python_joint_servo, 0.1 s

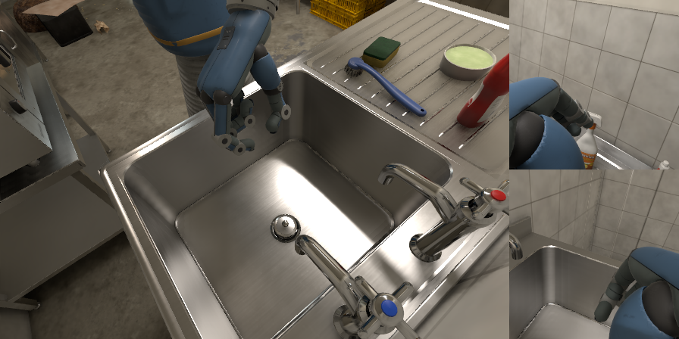R joints 121 10 31 87 91 67 -20, 821 -281 360, 36 3 -93, 9 -100 0, 20, tips 30 43 176, 31 107 179, 11 70 119, -18 65 106. L joints 159 49 38 135 55 63 -28, 666 271 675, 62 -39 -68, -64 -75 -17, 154, tips 26 17 196, 37 -167 198, 7 -168 200, -22 -169 194. Torso joints 286. Camera 1109 -457 743, -51 26 -82, 59 80 -11
right.servo_j([2.117, 0.174, 0.540, 1.521, 1.580, 1.162, -0.354])
right.gripper.move(0.020)
right.move_thumb(0.030, 0.043, 0.176)
right.move_index(0.031, 0.107, 0.179)
right.move_middle(0.011, 0.070, 0.119)
right.move_ring(-0.018, 0.065, 0.106)
left.servo_j([2.779, 0.855, 0.655, 2.358, 0.952, 1.106, -0.483])
left.gripper.move(0.154)
left.move_thumb(0.026, 0.017, 0.196)
left.move_index(0.037, -0.167, 0.198)
left.move_middle(0.007, -0.168, 0.200)
left.move_ring(-0.022, -0.169, 0.194)
torso.move(0.286)

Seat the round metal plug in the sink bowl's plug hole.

finish()
